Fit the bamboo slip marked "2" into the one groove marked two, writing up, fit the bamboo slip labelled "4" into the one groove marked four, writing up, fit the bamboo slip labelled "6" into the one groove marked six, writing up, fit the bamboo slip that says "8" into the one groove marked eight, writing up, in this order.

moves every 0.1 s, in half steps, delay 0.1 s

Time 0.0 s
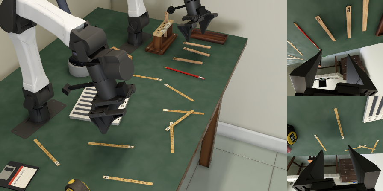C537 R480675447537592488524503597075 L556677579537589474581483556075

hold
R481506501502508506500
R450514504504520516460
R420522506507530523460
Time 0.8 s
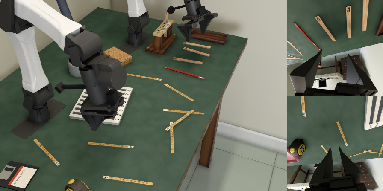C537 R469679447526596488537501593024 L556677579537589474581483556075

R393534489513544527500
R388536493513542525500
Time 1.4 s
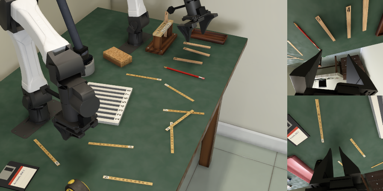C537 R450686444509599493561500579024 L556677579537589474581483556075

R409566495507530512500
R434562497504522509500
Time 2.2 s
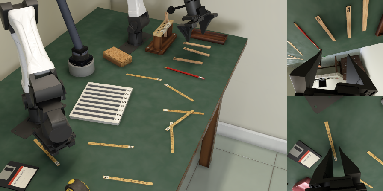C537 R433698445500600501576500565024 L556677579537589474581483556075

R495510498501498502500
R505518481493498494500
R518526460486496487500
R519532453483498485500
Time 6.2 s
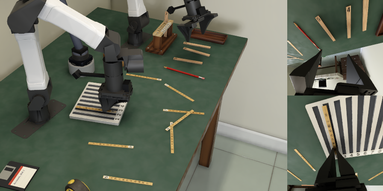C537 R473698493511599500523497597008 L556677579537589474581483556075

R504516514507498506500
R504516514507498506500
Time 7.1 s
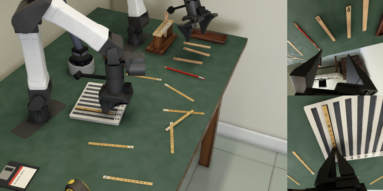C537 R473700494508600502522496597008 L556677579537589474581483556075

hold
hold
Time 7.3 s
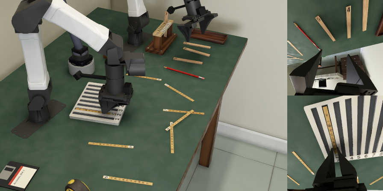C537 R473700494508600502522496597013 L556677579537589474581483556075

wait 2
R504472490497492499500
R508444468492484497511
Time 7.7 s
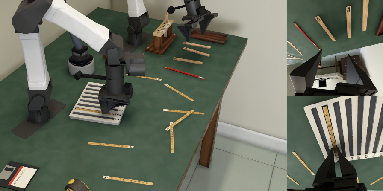C537 R472700494507600502522496597013 L556677579537589474581483556075

R531428439492476486500
R558420406492470471500
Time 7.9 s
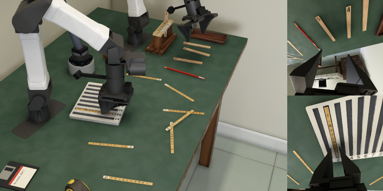C537 R473699493507600502520497598024 L556677579537589474581483556075

R577432374491470458500
R579452352490470454500
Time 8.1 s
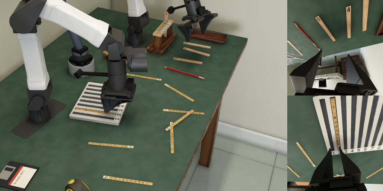C537 R477693487513599501516497599024 L556677579537589474581483556075

R556476350490472456500
R535496355493476462500
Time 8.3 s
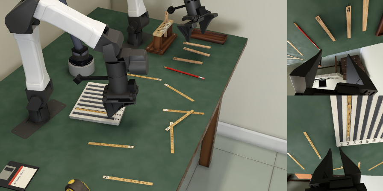C537 R480691476520598499514499599024 L556677579537589474581483556075

R522516371493484468500
R511536398497490477500
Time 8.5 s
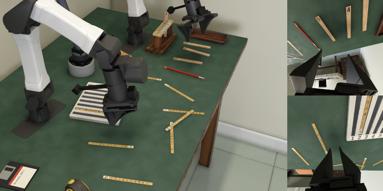C537 R482691468526597498512499599024 L556677579537589474581483556075

R501548436500494489500
R498550468503498497500
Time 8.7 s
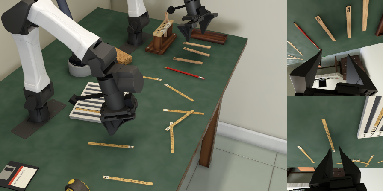C537 R481692457532595496512500599024 L556677579537589474581483556075

R495542489505498502500
R492532501506498504500
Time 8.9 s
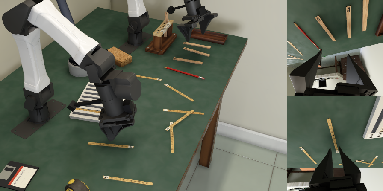C537 R481695455533594496512500599024 L556677579537589474581483556075

R493520503
hold
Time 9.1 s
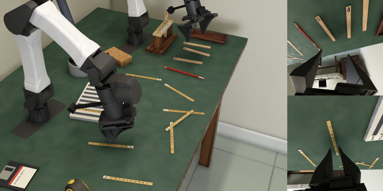C537 R481697455532595497512500599024 L556677579537589474581483556075

hold
R526510495500502496500
R554508490497504493500
R566514487
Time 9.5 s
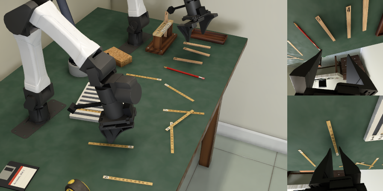C537 R481697455532595497512499599024 L556677579537589474581483556075

R570516486
R551522492496502495500
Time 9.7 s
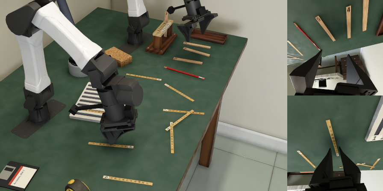C537 R482698455531595497512499599024 L556677579537589474581483556075

R522532500498502501500
R500536504500502504500
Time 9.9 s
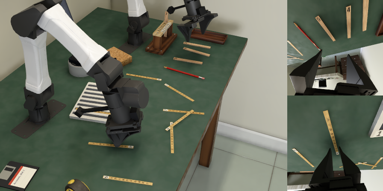C537 R486700454532595497513499599024 L556677579537589474581483556075

R492536506500502506500
R488534507
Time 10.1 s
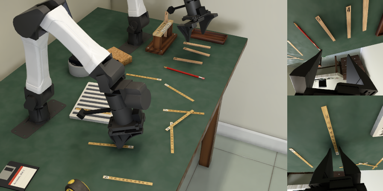C537 R488701454533594497512499599024 L556677579537589474581483556075

hold
R490526506500502506484
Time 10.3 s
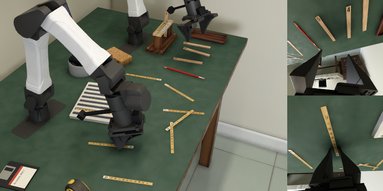C537 R488702454533594497512499599024 L556677579537589474581483556075

hold
hold
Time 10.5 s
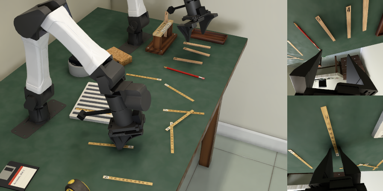C537 R488702454532594496512500599022 L556677579537589474581483556075

R488526507502500506497
hold
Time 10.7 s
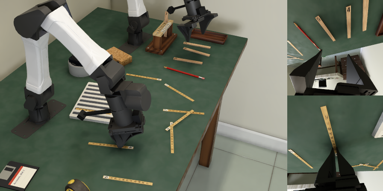C537 R488702454533594496513500599008 L556677579537589474581483556075

hold
R484482513503508507500
R480444524503514507500
R466428558504522509500
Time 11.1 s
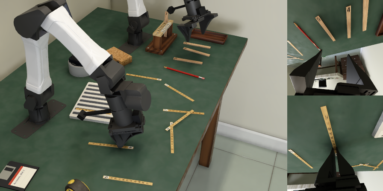C537 R488702454533594496513500599008 L556677579537589474581483556075

R455422595503526507500
R461432625502528499500
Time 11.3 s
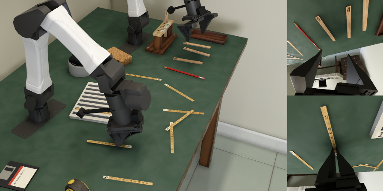C537 R486700456530595497516498599008 L556677579537589474581483556075

R464458641502530495500
R462490653504530500500
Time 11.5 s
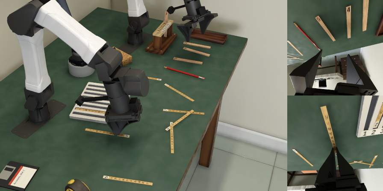C537 R486693463532595496518499598008 L556677579537589474581483556075

R459510654505530507500
R459512650504526505500
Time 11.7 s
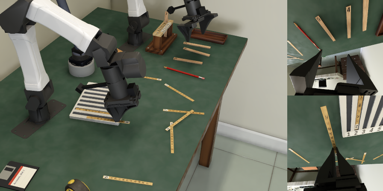C537 R484690475534594496521497598008 L556677579537589474581483556075

R455510640502522499500
R454514623502514495500
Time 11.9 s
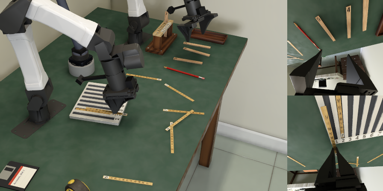C537 R483692487532595497523496597008 L556677579537589474581483556075

R458522600502508490500
R470530567503502492500
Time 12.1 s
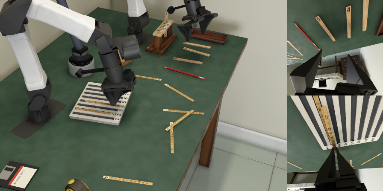C537 R480692498532595498523495597008 L556677579537589474581483556075

R481532538501500493500
R492524516500500494500
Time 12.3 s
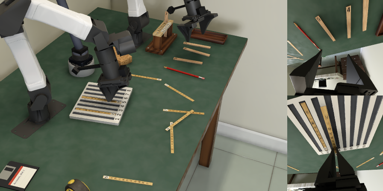C537 R477694503532595498522494597008 L556677579537589474581483556075

R498512505
R501504502498500494500
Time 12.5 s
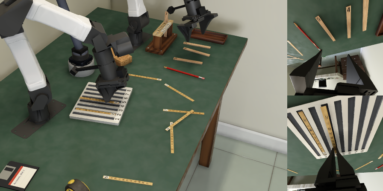C537 R474697506532595499521494598008 L556677579537589474581483556075

hold
hold
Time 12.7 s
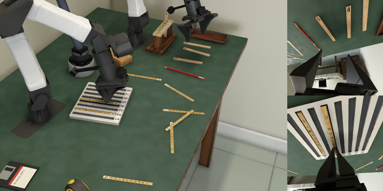C537 R474697506532595499520494598008 L556677579537589474581483556075

R505504502499500498500
R509508505500500500500
R509512505501500502500
hold
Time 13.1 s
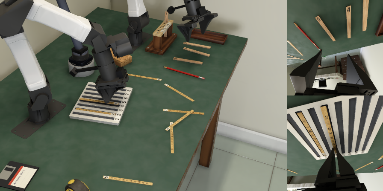C537 R474698506532595499520494598008 L556677579537589474581483556075

R509510505
R509506505500500500500
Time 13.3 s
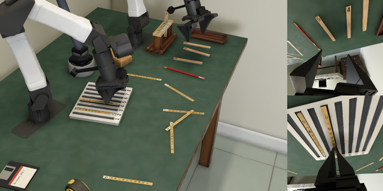C537 R474698506531595499520495598008 L556677579537589474581483556075

hold
hold
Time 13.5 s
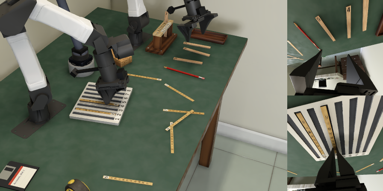C537 R474699506531595498520495598008 L556677579537589474581483556075

hold
hold
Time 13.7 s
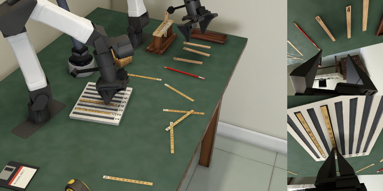C537 R474699506530595498520495598008 L556677579537589474581483556075

R509500505501500497506
hold
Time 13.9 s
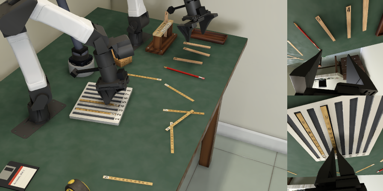C537 R474699506530595498520495598008 L556677579537589474581483556075

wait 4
R508478499498486505500
R514458492495472509510
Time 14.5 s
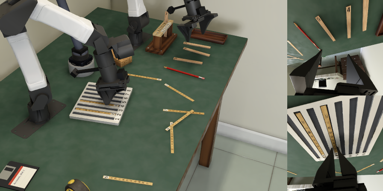C537 R474699506530595498520495598014 L556677579537589474581483556075

R540444487495456504500
R573440482497444499500
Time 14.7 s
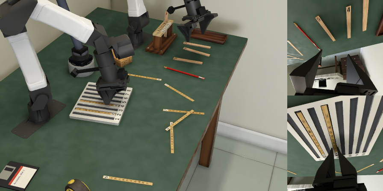C537 R474698506530595498518496598014 L556677579537589474581483556075

R602456474498436494500
R621474468497432493500
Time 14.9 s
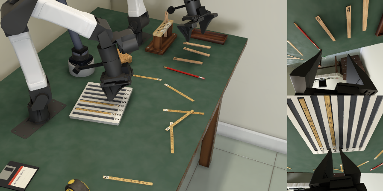C537 R478694506531595500512497599024 L556677579537589474581483556075

R625488467497430493500
R620496465497432497500
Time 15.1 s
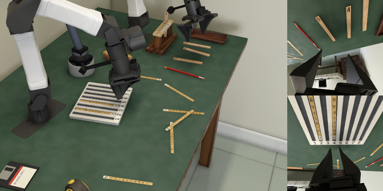C537 R487690503533594503498497600024 L556677579537589474581483556075

R609502465497434499500
R598504465497434503500
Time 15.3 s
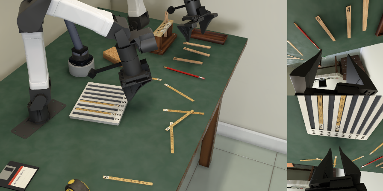C537 R495690500532594507485498599024 L556677579537589474581483556075

R590508466499436507500
R584510467498436510500
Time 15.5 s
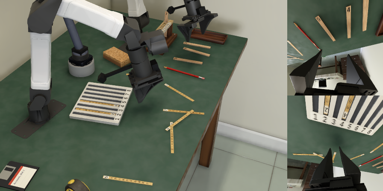C537 R502690498533594509475499597024 L556677579537589474581483556075

R584512467500436511500
R584512467500438511500
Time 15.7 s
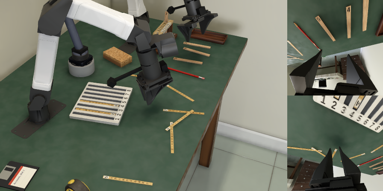C537 R510690495531594513461500592024 L556677579537589474581483556075

R587514465501440508500
R589518465500444506500
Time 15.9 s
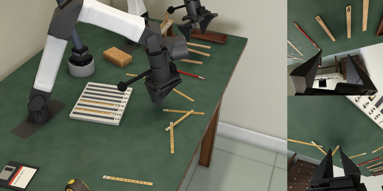C537 R516691493529595515452501588024 L556677579537589474581483556075

R586528468502452504500
R580538473501460502500
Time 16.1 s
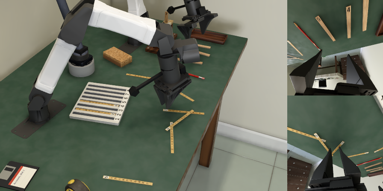C537 R523691491527595518442501582024 L556677579537589474581483556075

R563544480502474499500
R548544486501484497500
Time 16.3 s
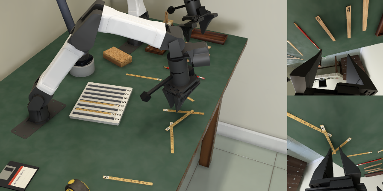C537 R531692488526594520435502576024 L556677579537589474581483556075

R527536493502492499500
hold
